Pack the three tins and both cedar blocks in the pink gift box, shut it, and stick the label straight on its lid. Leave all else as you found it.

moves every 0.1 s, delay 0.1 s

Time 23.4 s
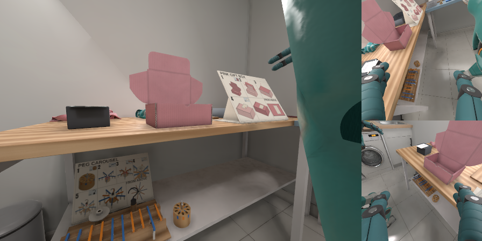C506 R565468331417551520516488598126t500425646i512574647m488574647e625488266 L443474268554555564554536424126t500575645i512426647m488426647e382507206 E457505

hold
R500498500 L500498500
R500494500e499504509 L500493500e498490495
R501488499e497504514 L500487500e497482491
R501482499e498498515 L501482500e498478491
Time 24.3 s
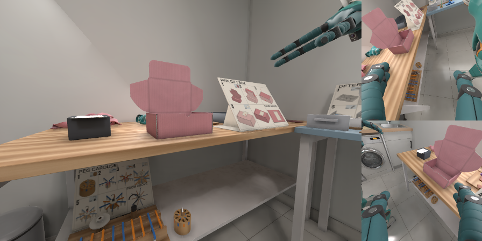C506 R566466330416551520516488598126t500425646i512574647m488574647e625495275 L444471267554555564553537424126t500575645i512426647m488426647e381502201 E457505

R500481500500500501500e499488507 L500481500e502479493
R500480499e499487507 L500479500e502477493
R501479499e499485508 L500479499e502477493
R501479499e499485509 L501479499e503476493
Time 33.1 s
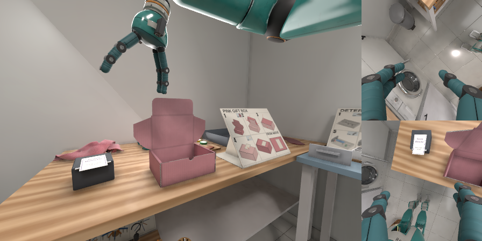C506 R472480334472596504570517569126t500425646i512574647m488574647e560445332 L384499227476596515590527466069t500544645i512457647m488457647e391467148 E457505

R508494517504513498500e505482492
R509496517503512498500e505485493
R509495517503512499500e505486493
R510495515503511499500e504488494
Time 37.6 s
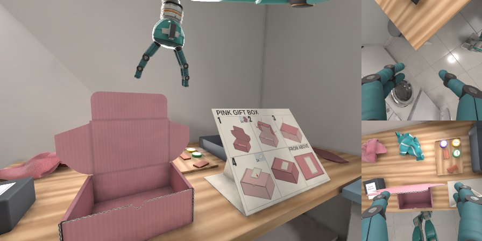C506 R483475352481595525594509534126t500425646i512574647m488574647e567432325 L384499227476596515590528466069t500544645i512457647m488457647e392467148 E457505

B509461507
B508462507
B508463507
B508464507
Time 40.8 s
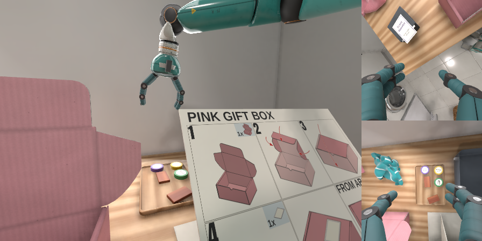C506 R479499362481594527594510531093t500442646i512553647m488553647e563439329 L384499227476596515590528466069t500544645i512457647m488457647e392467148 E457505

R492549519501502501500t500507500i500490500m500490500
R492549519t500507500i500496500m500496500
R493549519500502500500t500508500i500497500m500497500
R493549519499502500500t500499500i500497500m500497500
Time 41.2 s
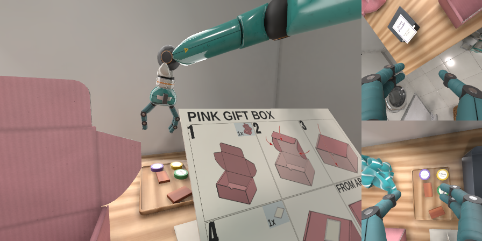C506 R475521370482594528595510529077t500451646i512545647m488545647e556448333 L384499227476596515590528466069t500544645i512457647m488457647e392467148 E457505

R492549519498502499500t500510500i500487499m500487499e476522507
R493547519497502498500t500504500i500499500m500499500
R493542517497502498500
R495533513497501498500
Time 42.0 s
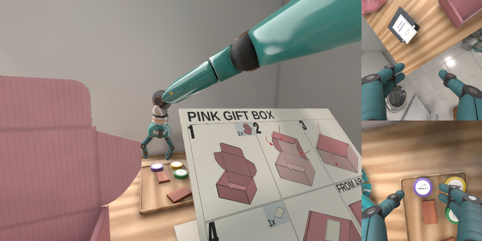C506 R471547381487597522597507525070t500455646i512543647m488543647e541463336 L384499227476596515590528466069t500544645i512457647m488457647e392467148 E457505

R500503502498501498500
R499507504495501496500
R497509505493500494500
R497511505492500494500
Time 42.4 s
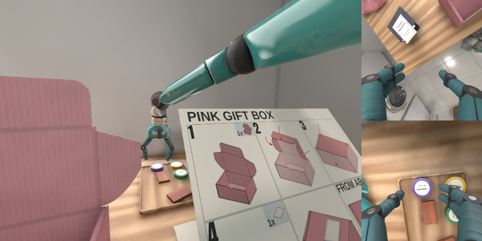C506 R471550382493598516597503524070t500455646i512543647m488543647e535467336 L384499227476596515590528466069t500544645i512457647m488457647e391467148 E457505

R498514503493500495500
R499517502496500497500
R499514501
R500510500500500499500
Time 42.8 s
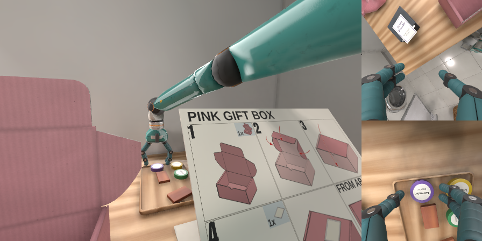C506 R470556382498600508597500524070t500455646i512543647m488543647e528475334 L384499227476596515590527466069t500544645i512457647m488457647e392467148 E457505

R500508500
R500508500
R501507501
R500506501
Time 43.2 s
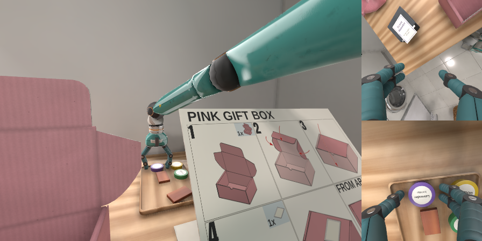C506 R470559383498600509597500524070t500455646i512543647m488543646e527477334 L384499227476596515590528466069t500544645i512457647m488457647e392467148 E457505

hold
hold
hold
hold
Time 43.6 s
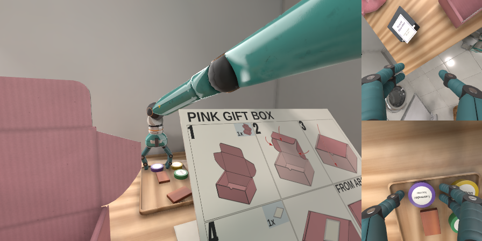C506 R470559383499600509597499524070t500455646i512543647m488543646e526477334 L384499227476596515590527466069t500544645i512457647m488457647e391467148 E457505

R501502500t500504500i500496500m500495501
R501500500t500512500i500488500m500487501
Ri500488500
Rt500512500i500488500m500488500
Rt500506500i500495500m500489500
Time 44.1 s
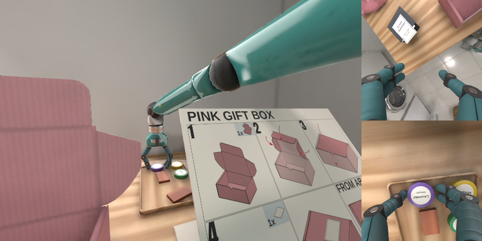C506 R470559383499600509597499524051t500466646i512532647m488535647e527477334 L384499227476596515590527466069t500544645i512457647m488457647e391467148 E457505

Rt500502500i500499500m500499500
Rt500505498i500497499m500497499
R499502500t500508498i500494499m500494499
Rt500510497i500493498m500492498
Rt500509498
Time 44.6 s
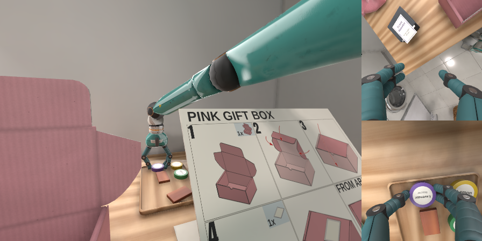C506 R470559383499600509597499524046t500469645i512531647m488534646e527477334 L384499227476596515590528466069t500544645i512457647m488457647e391467148 E457505

R499500500t500509498i500492498m500491499
R499495500
R500489500501500501500
R502479498504500503500
R503472494506500506500
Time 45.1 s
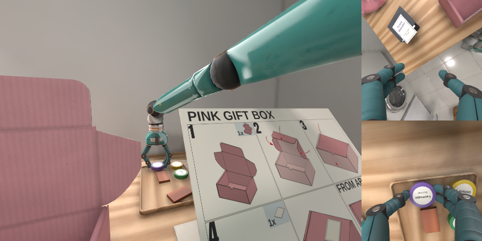C506 R470555383498599510597500524046t500469645i512530646m488533647e531472335 L384499227476596515590528466069t500544645i512457647m488457647e392467148 E457505

R505462488508498508500e535460504
R507457480509497507500
R507456472506495505500
R506460467503493502500
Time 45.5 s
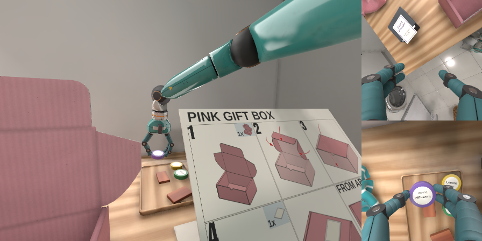C506 R472538376486597522596507528046t500469645i512530646m488533647e547455335 L384499227476596515590528466069t500544645i512457647m488457647e392467148 E457505

R506459466502493501500
R506460465501493500500
R506461463501493500500
R505463461501493500500
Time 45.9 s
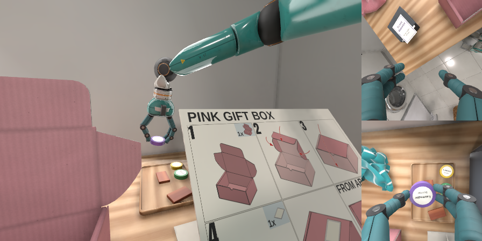C506 R475521361482595524592508538046t500469645i512530646m488533647e558445332 L384499227476596515590527466069t500544645i512457647m488457647e392467148 E457505

R505467459500493500500
R504470457499493499500e512483491
R503473455498494499500
R502476452498494499500
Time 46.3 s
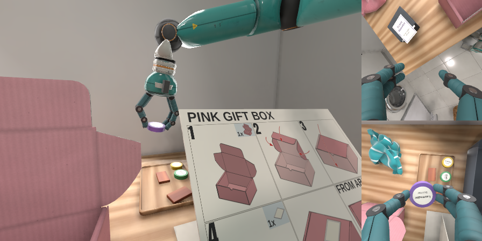C506 R478506343479595523588508547046t500469645i512530646m488533647e564438328 L384499227476596515590528466069t500544645i512457647m488457647e392467148 E457505

R502481451497494499500
R500482450497494500500
R498487449498493500500
R495493449498491499500e485486495
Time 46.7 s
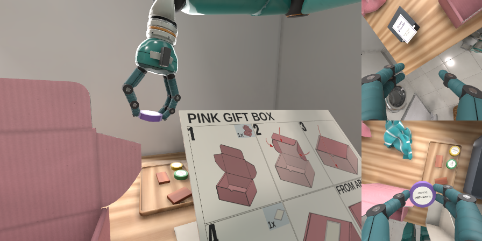C506 R479498321478596519583509555046t500469645i512530646m488533647e564434326 L384500227476596515590527466069t500544645i512457647m488457647e392468148 E457505

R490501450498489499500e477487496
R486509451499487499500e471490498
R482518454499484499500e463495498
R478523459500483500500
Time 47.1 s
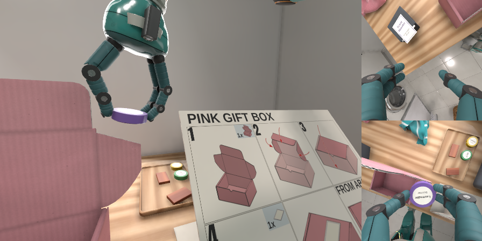C506 R474500299476596513572508569046t500469645i512530646m488533647e551429324 L384500227476596515590527466069t500544645i512457647m488457647e392467148 E457505

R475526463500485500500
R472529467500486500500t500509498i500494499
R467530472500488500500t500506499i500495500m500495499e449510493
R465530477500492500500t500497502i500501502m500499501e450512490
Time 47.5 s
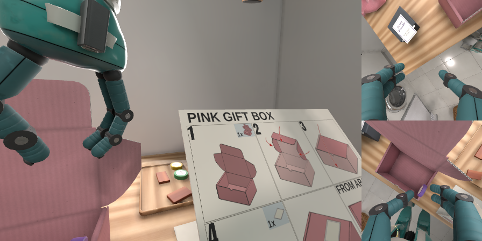C506 R462512283475596509555507583030t500478644i512523645m488526646e529432322 L384499227476596515590528466069t500544645i512457647m488457647e392467148 E457505

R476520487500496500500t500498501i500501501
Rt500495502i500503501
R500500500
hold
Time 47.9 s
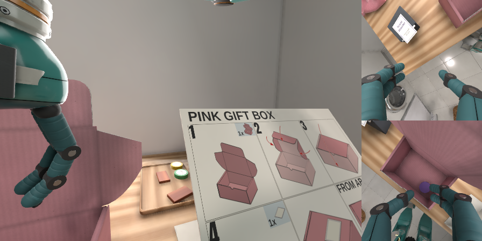C506 R454519278475596507550507586032t500475645i512524646m488525647e521434320 L384499227476596515590528466069t500544645i512457647m488457647e392467148 E457505

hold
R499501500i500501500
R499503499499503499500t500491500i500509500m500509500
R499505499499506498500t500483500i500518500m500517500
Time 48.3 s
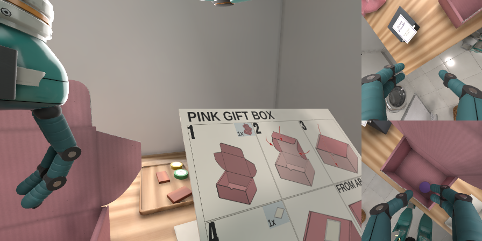C506 R454519277475596507551507586035t500473646i512525647m488525647e520434320 L384499227476596515590528466069t500544645i512457647m488457647e392467148 E457505

R499506499499507498500t500476500i500524500m500524500
R499507499498507498500t500474500i500527500m500527500
R499508499498508497500t500480500i500520500m500520500
R498508499498508497500t500489499
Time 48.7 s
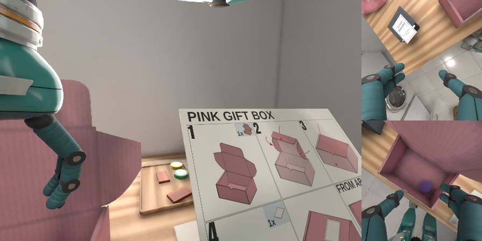C506 R454522277479597507560507580090t500446646i512553647m488553647e517436319 L384499227476596515590528466069t500544645i512457647m488457647e392467148 E457505

R498508499498508498500
R499508499498508498500
R499508499498508497500
R498508499498508497500
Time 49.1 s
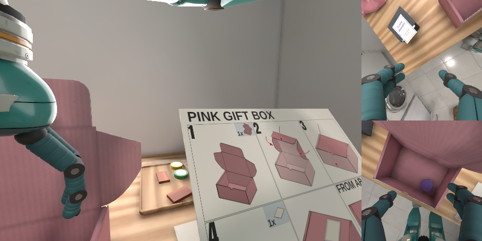C506 R453525276483598507570507572104t500439645i512560647m488560647e513438318 L384499227476596515590528466069t500544645i512457647m488457647e392467148 E457505

R498508498498508497500
R498507499499508498500
R499507499499508498500
R499508499498508497500
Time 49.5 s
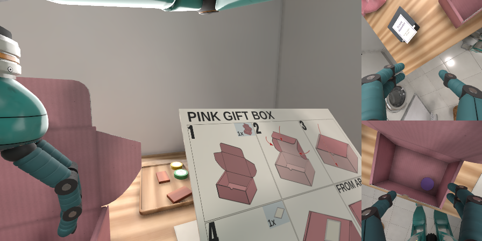C506 R452529276488599506578506562104t500439645i512560647m488560647e510440317 L384499227476596515590528466069t500544645i512457647m488457647e392467148 E457505

R498508499498508497500
R498508499498508498500
R499507499498508498500
R499507499498508497500
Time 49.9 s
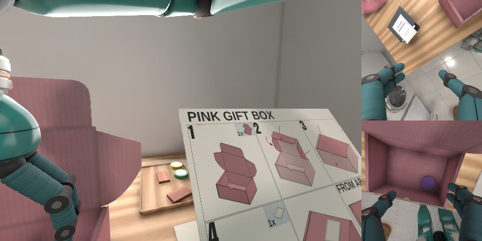C506 R452532275492600504585504552104t500439645i512560647m488560647e508443317 L384499227476596515590528466069t500544645i512457647m488457647e392467148 E457505

R498508499498508497500e494503497
R498508499498508498500
R499508498498508498500 L500500500
R499508499498508497500
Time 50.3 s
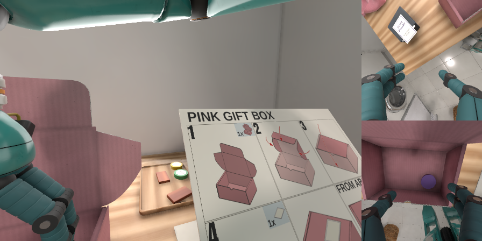C506 R451536275497600502591502541104t500439645i512560647m488560647e505445316 L384499227476596515590528466069t500544645i512457647m488457647e392467148 E457505

R498507499499507498500
R499505499499505499500
R500503500499503499500
hold
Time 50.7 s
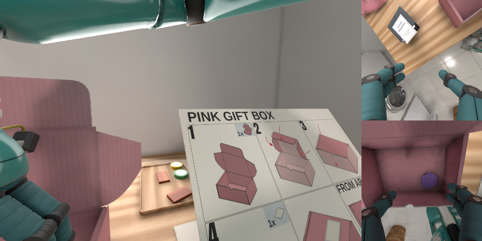C506 R451539274500600500595500532104t500439645i512560647m488560647e504447316 L384499227476596515590528466069t500544645i512457647m488457647e392467148 E457505

R500500500
hold
R500502500
R501510500
R501520501
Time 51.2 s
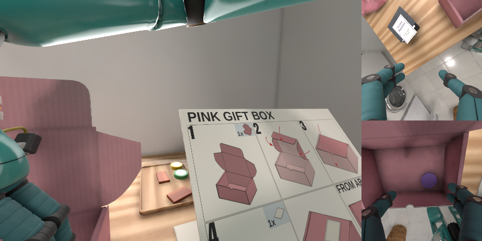C506 R451540274500600500595500532104t500439645i512560647m488560647e504448316 L384499227476596515590528466069t500544645i512457647m488457647e392467148 E457505

R501527501
R500530500
R500530500
R501527500
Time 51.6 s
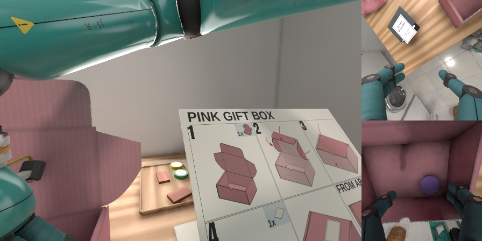C506 R451552275500600500595500532104t500439645i512560647m488560647e500456316 L384499227476596515590528466069t500544645i512457647m488457647e392467148 E457505

R501519500
R500512500
R500508500
R500507500
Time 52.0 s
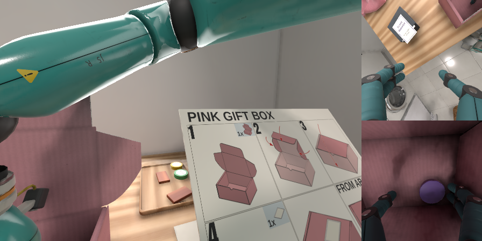C506 R451559275500600500595500532104t500439645i512560647m488560647e499460316 L384499227476596515590528466069t500544645i512457647m488457647e392467148 E457505

R500504500
Ri500500499
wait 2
Rt500506500i500496500m500497499
R501500500t500512500i500487500m500489499
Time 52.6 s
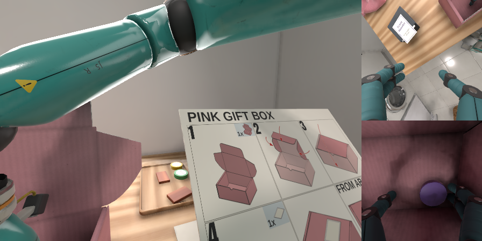C506 R451561275500600500595500532104t500439645i512560646m488560647e498461316 L384499227476596515590527466069t500544645i512457647m488457647e392467148 E457505

Rt500511500i500487500m500488500
Rt500508500i500487500m500487500
Rt500505500i500494500m500494500
Rt500504500i500494500m500494500
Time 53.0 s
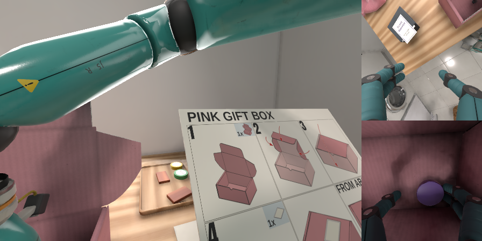C506 R452560275500600500595500532080t500450645i512547646m488547646e499461316 L384499227476596515590528466069t500544645i512457647m488457647e392467148 E457505

Rt500506500i500490500m500491500
R501500500t500508500i500487500m500488500
R502500500t500508500i500487501m500488500
Rt500510500i500488500m500488500
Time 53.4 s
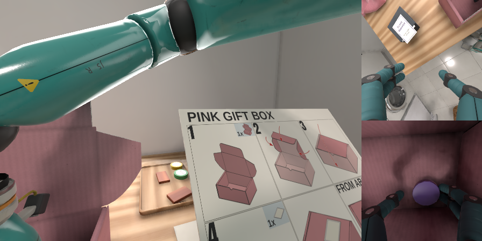C506 R452560275500600500595500532063t500458645i512538646m488538646e499460316 L384499227476596515590528466069t500544645i512457647m488457647e392467148 E457505

Rt500511500i500489500m500489500
Rt500512500i500495500m500495500
Rt500501500i500499500m500499500
Rt500503499i500496499m500497499
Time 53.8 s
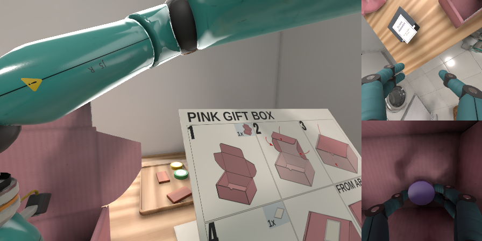C506 R452560275500600500595500532050t500465646i512532647m488531647e499460316 L384499227476596515590528466069t500544645i512457647m488457647e392467148 E457505

Rt500507498i500493498m500493498
Rt500509498i500493499
Rt500509498i500493499m500493499
hold
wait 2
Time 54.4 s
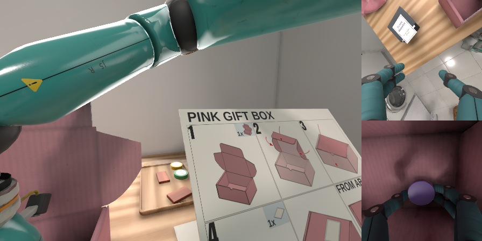C506 R452560275500600500595500532048t500465645i512531646m488530646e499460316 L384499227476596515590528466072t500545645i512456647m488456647e392467148 E457505

Lt500502500i500498500m500498500
hold
Lt500502500
hold
R500497500 L501500501500500498500
R500492500e501491499 L503501504500499495500
R498483500 L507501507500498491500
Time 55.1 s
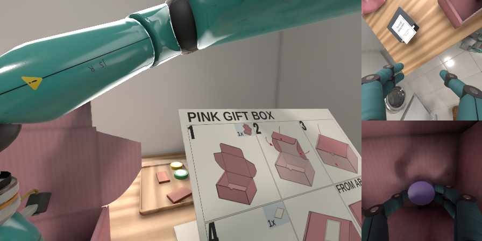C506 R452559275500600500595500532048t500465645i512531646m488530646e499459316 L385499228480597515591524467073t500546645i512456647m488456647e391468149 E457505

R496474499500499500500 L509502509500498486500
R493464498 L510503510500498483500
R491455497 L511504511500497482500
R491455497501499501500 L511503511500497482500
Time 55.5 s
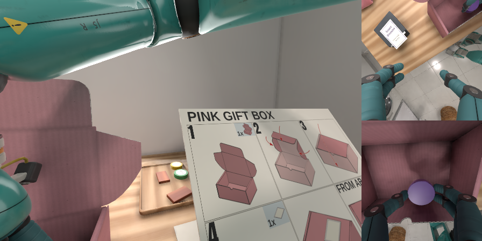C506 R449543274500600500595500532048t500465645i512531646m488530646e502450315 L390500232503599515595502470073t500546645i512456647m488456647e389471155 E457505

R493463498501496503500 L510503510500497482500
R495474499502493505500 L510504510500497482500
R496482499503490507500 L510504510501497481500
R497487499504488509500 L509504509501497482500
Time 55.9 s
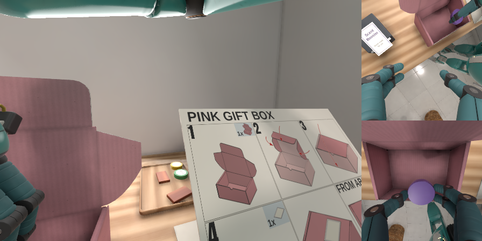C506 R447531273492600503591506542048t500465645i512531646m488530646e505443315 L395501237530594517593475474073t500546645i512456647m488456647e388476159 E457505

R498489498504487510500e510486500 L509503509500497482500
R498489499505486510500 L510503509500497482500
R498489499505486511500 L509504509500497482500
R498490499504486511500 L509504509500497482500
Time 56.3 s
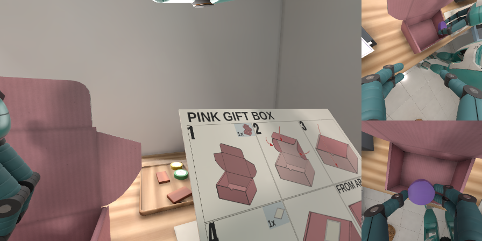C506 R445526272476597506578516560048t500465645i512531646m488530646e510437315 L400502241554582519584450478073t500546645i512456647m488456647e388482163 E457505

R498490499504486511500 L509504509500497482500
R498490499505486511500 L509504509501497482500
R499490499505485511500 L510504509501497481500
R499491500504485511500 L510504508500497481500
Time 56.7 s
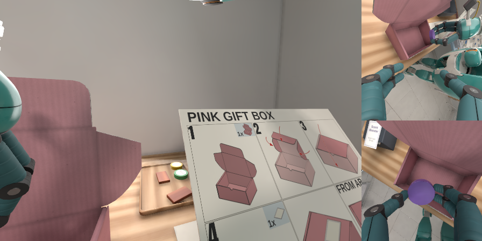C506 R444521272458591505559523577048t500465645i512531646m488530646e515435318 L404503245574564522567429480073t500546645i512456647m488456647e388489166 E457505

R498491500504486511500 L509504508500497482500
R498491500505486511500 L509504509500497482500
R498491500505486511500e515500508 L510504509500497482500
R498491500504486511500e515502508 L510504509501497482500
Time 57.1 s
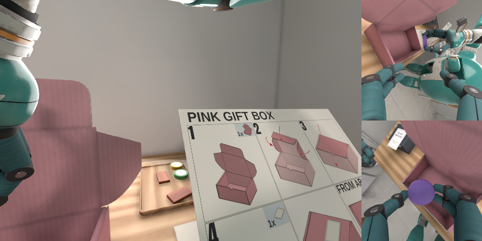C506 R443517272443582501537525590048t500465645i512531646m488530646e522436322 L408504249587541526546413483073t500546645i512456647m488456647e389497168 E457505

R498491500504485511500 L511504508501497482500
R499491500505485511500 L511504508500497482500
R498490500505486511500 L511503509500497481500
R498491500504486511500 L511504510500497481500
